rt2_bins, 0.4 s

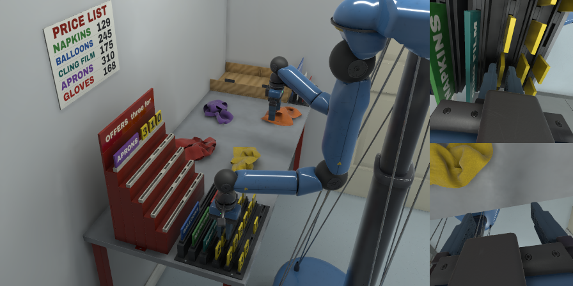R 371 -342 212, 0 0 -100, 0 -100 0, 94. L 377 317 80, 0 1 -100, -100 0 0, 18. Base. Camera 66 1286 1097, 28 -79 -54, -94 -34 1

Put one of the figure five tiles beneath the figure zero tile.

0 128 128 128 128 128 128 0 128 128 127 126 128 128 255 128 128 128
